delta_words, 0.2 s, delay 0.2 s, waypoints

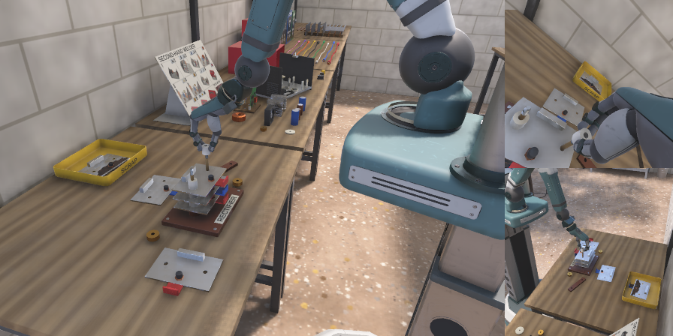R -110 388 803, -2 100 1, -90 -2 44, 13, tips 15 33 124, 24 60 126, 6 62 125. Base. Camera 552, 1 49 87, 100 -2 0

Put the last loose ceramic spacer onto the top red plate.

R down 8 tipaway 0 close 12t501511497i499494498m500496499 B499500500
